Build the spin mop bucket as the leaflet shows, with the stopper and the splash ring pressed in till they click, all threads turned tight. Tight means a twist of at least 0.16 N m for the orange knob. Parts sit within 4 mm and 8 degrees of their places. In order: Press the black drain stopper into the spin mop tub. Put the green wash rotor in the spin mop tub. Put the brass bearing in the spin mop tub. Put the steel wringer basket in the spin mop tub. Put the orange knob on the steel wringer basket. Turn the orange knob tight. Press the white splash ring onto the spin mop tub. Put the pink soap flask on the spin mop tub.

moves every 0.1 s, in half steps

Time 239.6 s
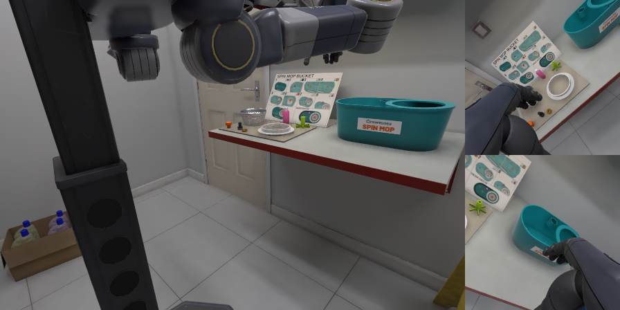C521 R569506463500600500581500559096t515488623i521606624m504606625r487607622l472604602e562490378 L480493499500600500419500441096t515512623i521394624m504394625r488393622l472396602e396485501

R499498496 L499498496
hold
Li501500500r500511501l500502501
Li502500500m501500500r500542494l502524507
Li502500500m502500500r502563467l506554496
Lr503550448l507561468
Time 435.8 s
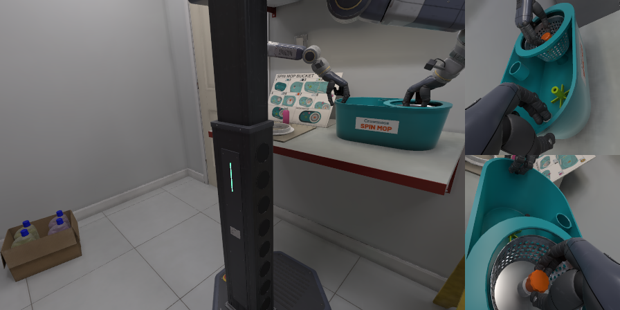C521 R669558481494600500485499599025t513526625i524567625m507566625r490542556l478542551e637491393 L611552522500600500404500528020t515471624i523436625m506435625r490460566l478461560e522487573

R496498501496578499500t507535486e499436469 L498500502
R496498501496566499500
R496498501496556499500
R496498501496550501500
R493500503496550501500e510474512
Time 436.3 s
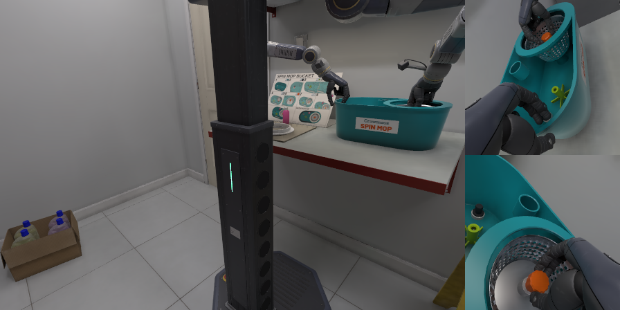C521 R669558481494600500544502590025t513526625i524566625m507565625r490543556l478542551e638474390 L611552522500600500404500528020t515471624i523436625m506435625r490460566l478461560e522487573

R491500503496552501500e496528497
R493498503496554499500t508535486e485578493
R498498502496550499500e482590499 L496498499
R500498500498530500500
R500498502498510500500
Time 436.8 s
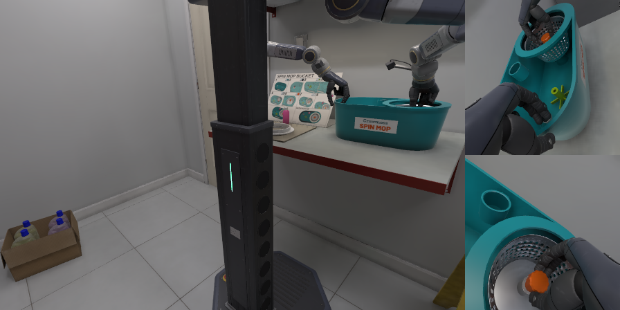C521 R668558481494600502576504564025t515525625i524566625m507565624r490543556l478542551e634488388 L611552522500600500404500528020t515471624i523436625m506435625r490460566l478461560e522487573

hold
R498498502t506536485m499488495
hold
R498498500498504502500 Lt500495500i500504500m500505500
R498498500498522502500
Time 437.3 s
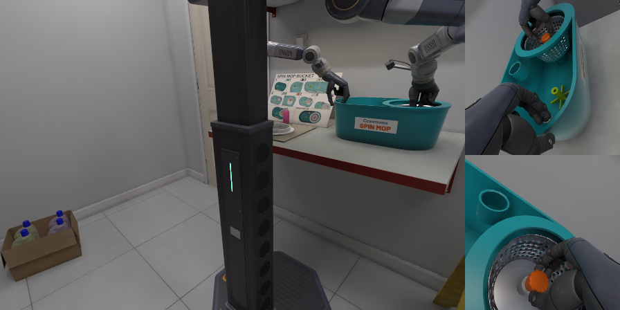C521 R668558481494600501578504563025t515525625i524566625m506564624r490543556l478542551e635488388 L611552522500600500404500528018t515470624i523437625m506436625r490460566l478461560e522487573

R498498502496538499500 Lt500495500i500504500m500505500
R498498502496544499500 Lt500496500i500504500m500505500
R498498502496544501500 Lt500496500i500504500m500505500
R498498502496544501500 Lt500496500i500504500m500505500
R498498500496546501500 Lt499500500i500504500m500505500
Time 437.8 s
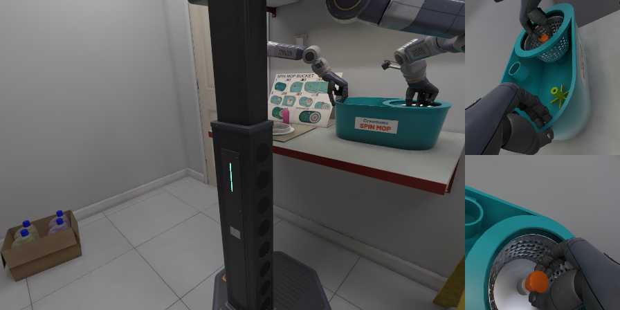C521 R668558481495600501596505529025t515525625i524566625m506564624r490543556l478542551e636496395 L611552522500600500404500528004t515464625i524444625m506445625r490460566l478461560e522487573

R498498500498546502500e515514543 Lt500501500i500505500m500505500
R496498499496546501500 Li500505500m500501500
R498498500496546501500 Lt501491497i499503498m500504497r500500499
R498498500496546501500 Lt502478492i498508496m499509494r500500497l501500498
R498496498496546501500t511536485 Lt504468485i496513493m498514491
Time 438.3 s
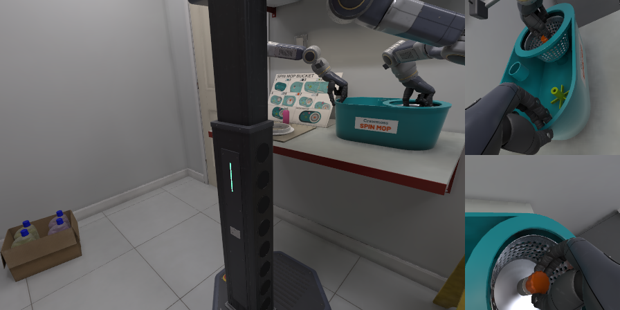C521 R668558482495600501599505487025t510525624i524565625m506565624r490543556l478542551e638501406 L611552522500600500404500528000t515462624i524447625m507448625r490460565l479461559e522487573

R498496498498540502500e509508542 Lt504468484i496515492m498515491r500500497l501500497
R496498497498524502500t514536485i497485495 Lt504469485r500500497
Lr500500497l501500497
R498496498500504502500 Lm497516491r500500497
Rt516537485m499486495 Lt504470485r500500497l500500498
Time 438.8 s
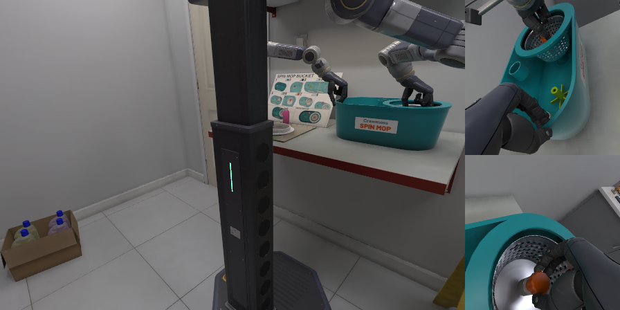C521 R668558482495600500595505469025t510525624i524565625m506566624r490543556l478542551e639502411 L611552522500600500404500529000t515460624i520447624m507448625r490460560l479461555e522487573

Li500515493l500500498
Lr500499498l500499498
hold
R498498500500510502500
R498498500500516502500t516537484 Lt503470485r499499499l500499499
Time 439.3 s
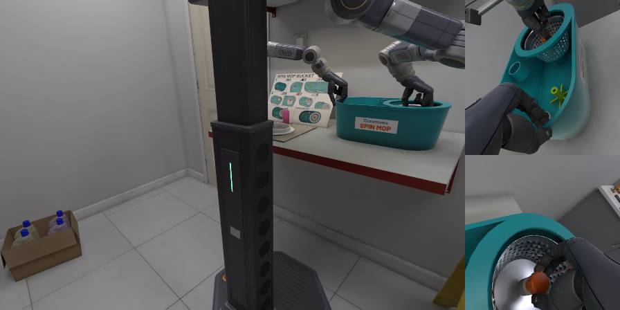C521 R668558481495600500594505466025t510525624i524565625m506566625r490543556l478542551e639503412 L611552522500600500404500529000t515460624i519447624m507448625r491459558l479460552e522487573

R498496500500512502500
Rt518537484
Lr500499499l500499499
hold
Rt519538484i496484495
hold
Rt514528491i497489497m499490497 Lt502478491i501512495m499512494
Rt505508499i500497499m500497499 L496496499t500493498i501503499m499504498
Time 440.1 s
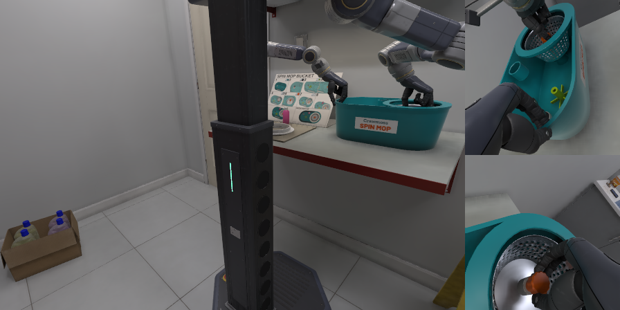C521 R668558481494600500593505463025t510525624i524565625m506566625r490543556l478542551e640503413 L611552522500600500404500529000t514461624i519447624m508448625r490458556l478458551e522487573

R498494500t500499500i501501500m500501500 Lt500501500i499499500m499499500
Rt500498500i500502500m500502500 L496496499t500502500i498497500m499498500
R496488499500500500500t500498499i500504500m500503500 L496490501t500503500i499497500m500497500
R496462501500490500500t501496499i500505500m500504500r500500501 L496464510500496500500t500504500i499496500m500495500r500500501l500500501
R493434505500478500500t503491499i500510500m500510500r500499502l500499501e512466488 L498440526500494500500t500507500i501492501m500491500r500502503l500500503e490464510
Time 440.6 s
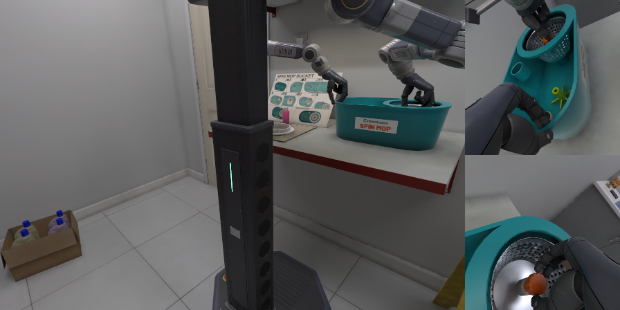C521 R668554482494600500593505465033t510521624i525569625m506570625r490543556l478542551e640502412 L611549523500600500404500527006t514465624i519443624m507444625r490458556l478458551e521486574

R486422512500470500500t504494500i499508500m500507500r500498506l501498505e516456489 L499438553500492500500i502493501m500492500r500502506l501502505e478460512
R476424520500466498500t504498500r500499504l500498504e515460494 L501446577500492500500r500501504l500501503e469468513
R468434531500464498500r500499506l501498504e513468504 L501452591500492500500i503498500r500500503l501503504e466476510
R458448542500464500500r500499505l500499504e511474516 L503454592498492500500i503499500r500500502e472482511
R449462552500464500500e511482528 L501458587498492500500r500500502l501501503e478486508
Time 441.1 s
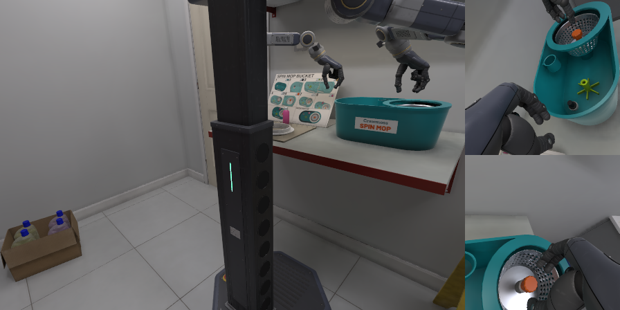C521 R662536488495600499600505496046t514516624i524577625m506577625r490540564l479539557e644492412 L612534543500600499402500520019t515470624i522436625m507436625r490460563l479461557e513477577

R441476561500464498500r500500502l500500503e513486541 L501462579500492500500r500500502
R433492570502464498500e509498552 L499470563502494500500r500500502
R428502575502464500500r500500501e505504564 L499478542502496500500r500500502l500500501
R422508578500464500500e504502572 L498488522
R420512576500466500500e502502573
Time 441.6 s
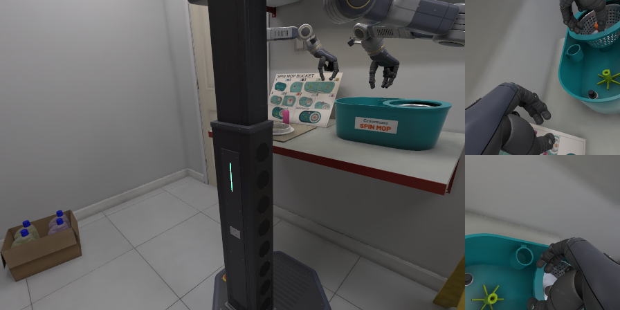C521 R644534508497600498595504530046t514516624i524577625m506577625r490540566l478539560e646490427 L612527558500600500401500515019t515470624i523436625m507436625r490460566l479461559e510474578

R417512573502466500500e496506572
R412512566502464500500e493506568
R407512559502464498500e489504565
R404514551502464498500e485506562
R399514544502464500500e484506560
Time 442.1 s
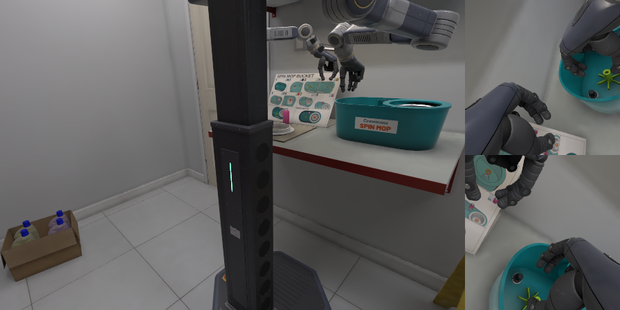C521 R620538526499600498580502560046t514516624i524577625m506577625r490540566l478539560e644491446 L612527558500600500401500515019t515470624i523436625m507436625r490460566l479461560e510474578

R397512535502464500500e480508557
R394510527502464500500e479508553
R391512518502464500500e475508553
R390512512502464500500e473508552
R390512506502464500500e471506552
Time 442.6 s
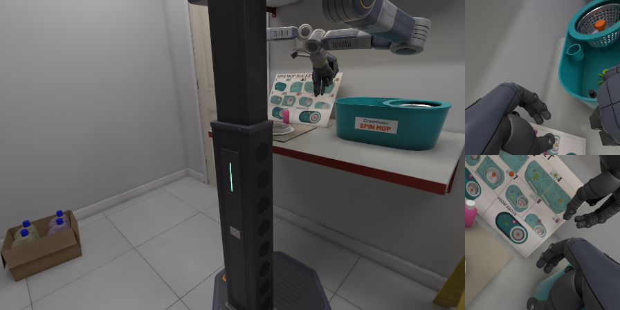C521 R591541533499600498555502583046t514516624i524577625m506577625r490540566l478539560e637493462 L612527558500600500401500515019t515470624i523436625m507436625r490460566l479461560e510475578

R389512499500466500500
R389512497500466500500
R393516498502466500500
R399524497502466502500e463508540
R413538497502464502500
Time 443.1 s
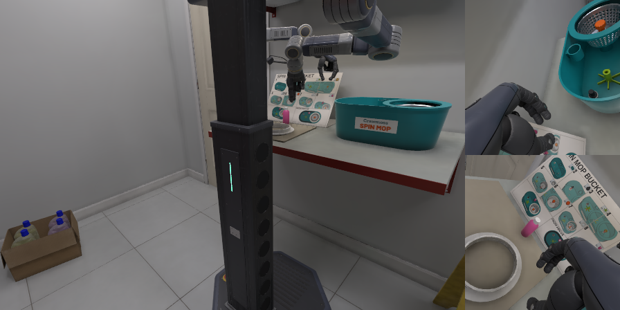C521 R562546534500600499526501597046t514516624i524577625m506577625r490540566l478539560e627496476 L612527558500600500401500515019t515470624i523436625m507436625r490460566l479461560e510474578

R431550498502464500500
R452564496502464500500
R470570497502468502500e497520491 L501498496
R486564498502474502500e504514489
R496548497502482500500
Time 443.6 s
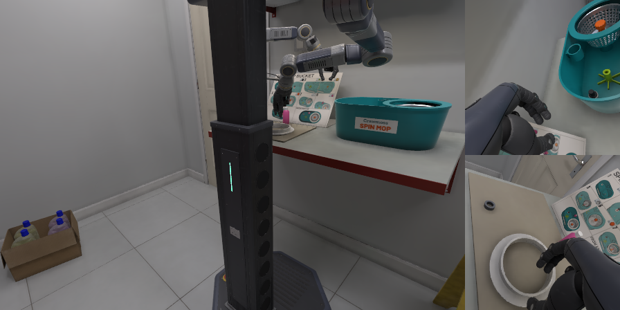C521 R549563534500600500495500600046t514516624i524577625m506577625r490540566l478539560e623501477 L612527558500600500401500515019t515470624i523436625m507436625r490460566l479461560e510475578

R499524496
R499506496500498500500
hold
hold
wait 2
R502498498 L501500496
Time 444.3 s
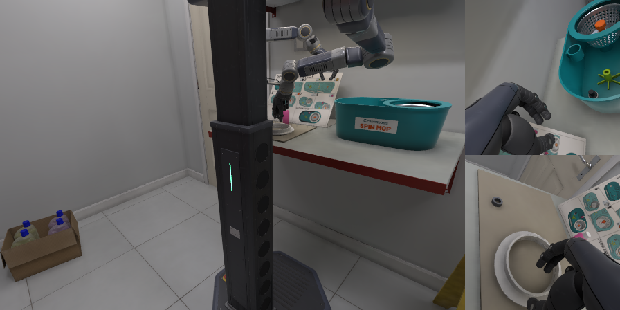C521 R549566533500600500491500600046t514516624i524577625m506577625r490540566l478539560e623502476 L612527558500600500401500515019t515470624i523436625m507436625r490460566l479461560e510475578

R505498497
L501498496
L501498496
hold
R498500498
R501514496t501505500i500496500m500495500
